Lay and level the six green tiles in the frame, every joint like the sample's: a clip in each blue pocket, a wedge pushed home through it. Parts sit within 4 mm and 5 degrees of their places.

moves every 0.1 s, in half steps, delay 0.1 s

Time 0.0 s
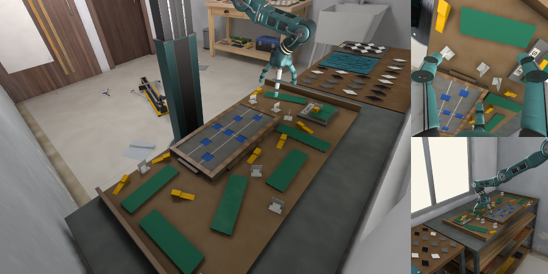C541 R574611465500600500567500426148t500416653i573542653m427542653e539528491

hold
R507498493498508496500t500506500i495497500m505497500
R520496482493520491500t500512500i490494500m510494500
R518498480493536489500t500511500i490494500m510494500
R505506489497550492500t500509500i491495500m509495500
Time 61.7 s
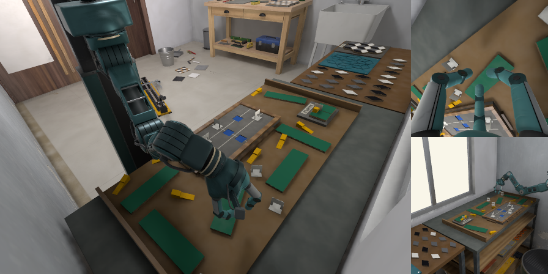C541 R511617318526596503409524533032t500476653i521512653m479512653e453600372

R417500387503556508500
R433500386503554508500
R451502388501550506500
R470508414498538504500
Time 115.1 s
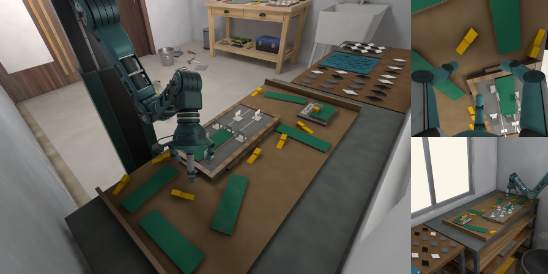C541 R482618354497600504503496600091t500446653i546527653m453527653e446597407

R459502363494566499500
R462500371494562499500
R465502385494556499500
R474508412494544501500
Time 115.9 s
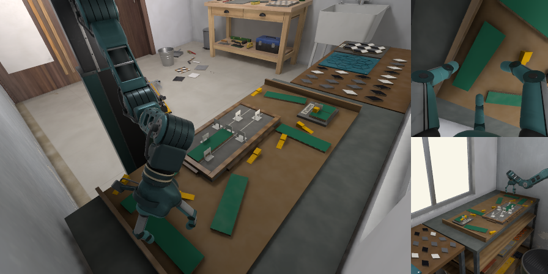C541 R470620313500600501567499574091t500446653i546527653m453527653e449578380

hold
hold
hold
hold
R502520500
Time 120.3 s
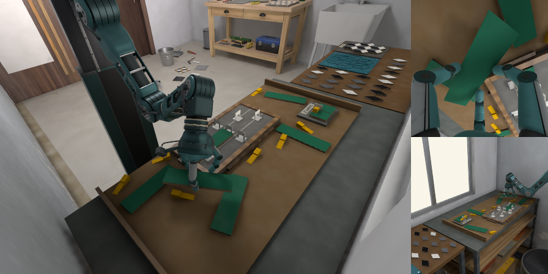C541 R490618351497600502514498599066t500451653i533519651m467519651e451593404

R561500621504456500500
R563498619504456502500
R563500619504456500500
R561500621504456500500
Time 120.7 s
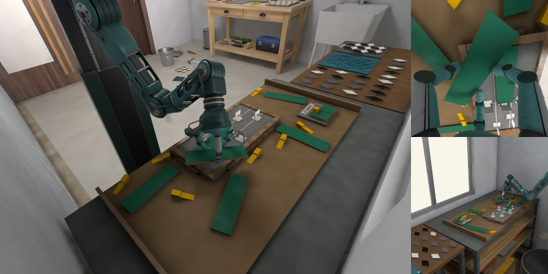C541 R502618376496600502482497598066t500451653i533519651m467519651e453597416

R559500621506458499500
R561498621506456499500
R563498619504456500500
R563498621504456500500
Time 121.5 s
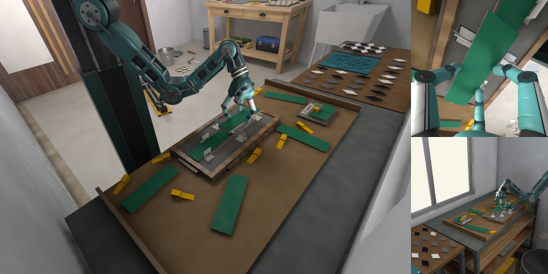C541 R527619425493600505429492570066t500451653i533519651m467519651e462595436

R529500558502478498500
R515498531502488500500
hold
hold
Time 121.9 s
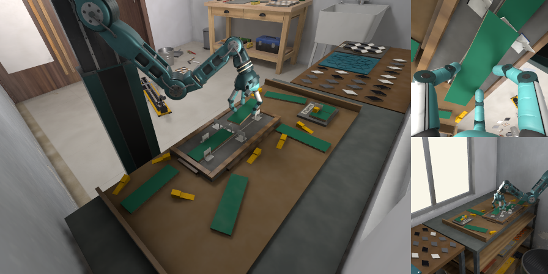C541 R532619436493600505420491560066t500451653i533519651m467519651e465593440

hold
hold
R500498500500500498500
hold
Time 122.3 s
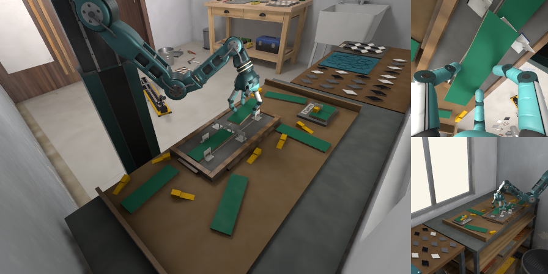C541 R532619436493600506420491560066t500451653i533519651m467519651e465593440

hold
R500508498
R500516498
R500522498
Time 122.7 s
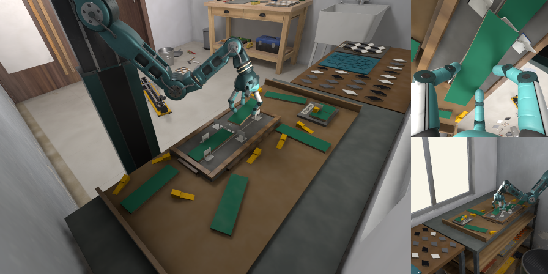C541 R532620435493600505420491560066t500451653i533519651m467519651e465593440

R500520498500502500500
R498518498500506500500
R496514498498510500500
R494512501498512500500
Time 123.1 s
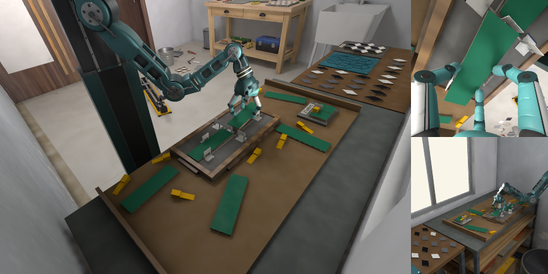C541 R532624435493600506422491562066t500451653i533519651m467519651e463594440

R494512501500512500500
R494514499500510500500
R496514496500508498500
R498516498500506498500
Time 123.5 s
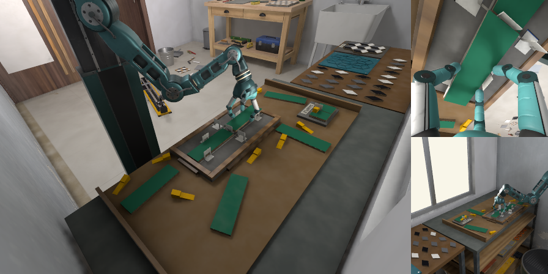C541 R531627435493600506427491568066t500451653i533519651m467519651e462595440

R498518500
hold
R500504500
hold
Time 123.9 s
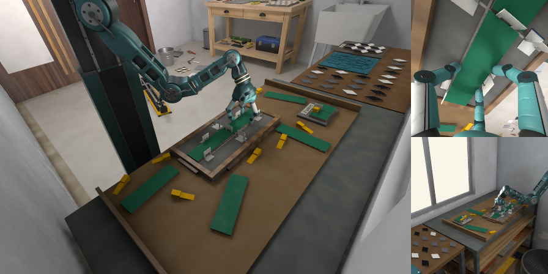C541 R531630435494600506428492569066t500451653i533519651m467519651e460596440

R500500500
R500502500t500514498i493496498
R500500500t500510499i498499500m503498500
Rt500502500i507504501m494504501
R500498500t500496500i513507501m487507501
R500496500t500495500i514508501m486508501
R500492500m490506500
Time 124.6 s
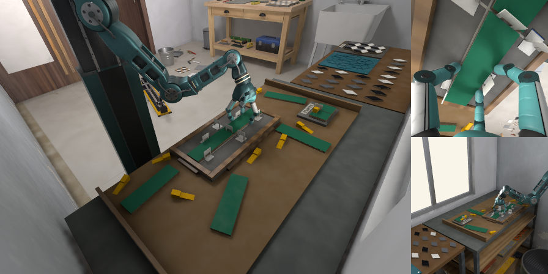C541 R531630435494600506428492569074t500451653i538522652m463522652e461596440

R500484500t500498500i504502500m496502500
R498464496500504500500
R497446484498508500500
R491448447498514500500
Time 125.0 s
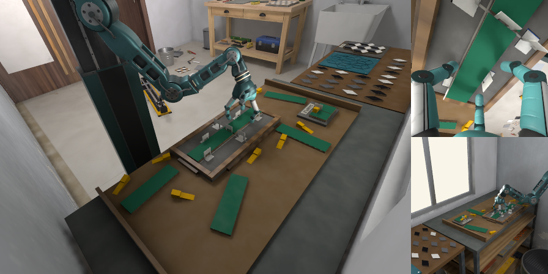C541 R531628435494600506428492569091t500446653i547527652m454527652e462595440

R483462407498520500500
R479482379498524500500
R478494367496524500500
R475500364496524500500
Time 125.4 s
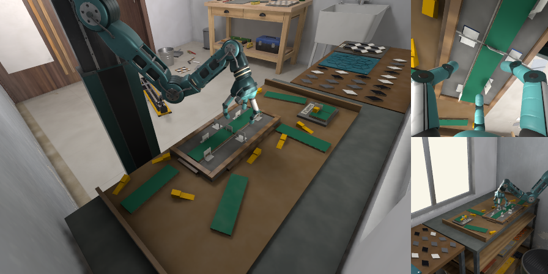C541 R528618418496600505438493578091t500446653i547527652m454527652e464594434

R475500364496524498500
R476500366496526498500
R475500364496526498500
R475500364496524498500
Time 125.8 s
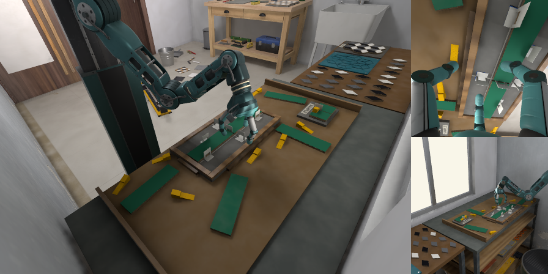C541 R523618390497600504453495588091t500446653i547527652m454527652e463593422

R477500364496524498500
R476500366496524498500
R476498366496524498500
R478500371496524498500
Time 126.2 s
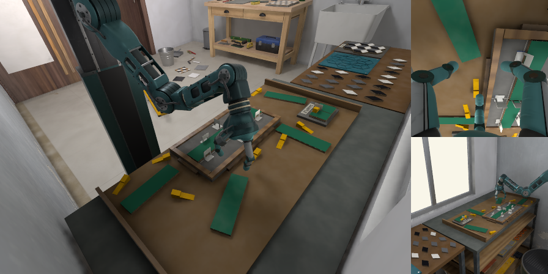C541 R519618366498600503467497594091t500446653i547527652m454527652e463588409

R481502383496522496500
R484508413496516496500
R489512445498510498500
R496510474498506500500
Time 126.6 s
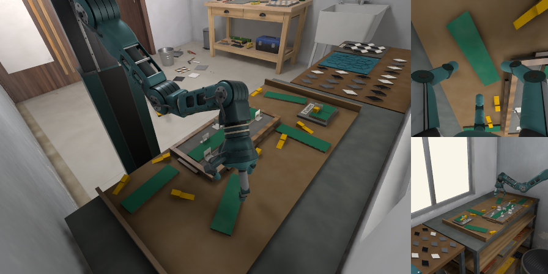C541 R514619339500600501484499599091t500446653i547527652m454527652e463581396

hold
hold
hold
R500500500
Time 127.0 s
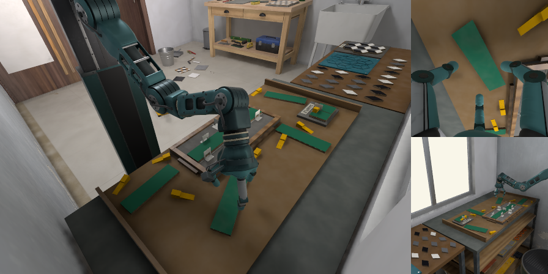C541 R514620335500600500486500599091t500446653i547527652m454527652e463580395

hold
hold
R502518500
R502538500
R502556502
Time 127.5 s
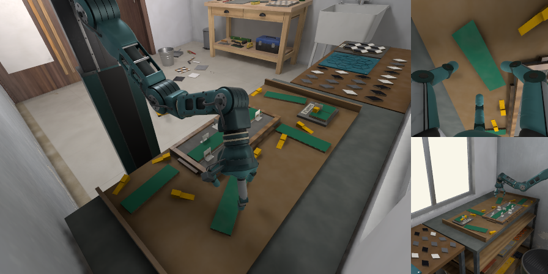C541 R514621335500600500486500599091t500446653i547527652m454527652e463580395

R502560502
R500554502
R500540500
R500522500
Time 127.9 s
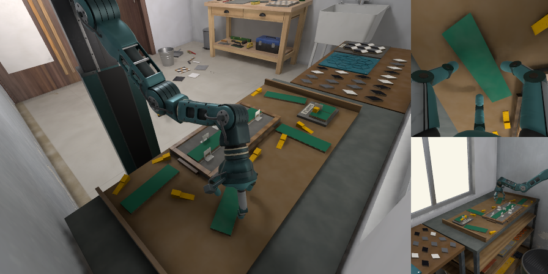C541 R514632335500600501486499599091t500446653i547527652m454527652e462581396

hold
hold
Rt500503500i498499500m502499500
Rt500508500i493496500m507496500
Rt500512500i490494500m510494500
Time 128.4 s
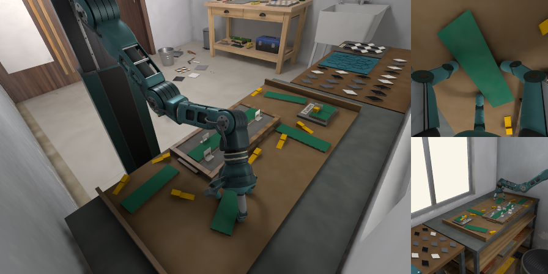C541 R514635335500600500486500599090t500447653i547527652m454527652e462582396

Rt500512500i490494500m510494500
R500502498t500503500i501500500m510494500
Rt500503499i494497499m503498499
Rt500506498i488493498m507496498
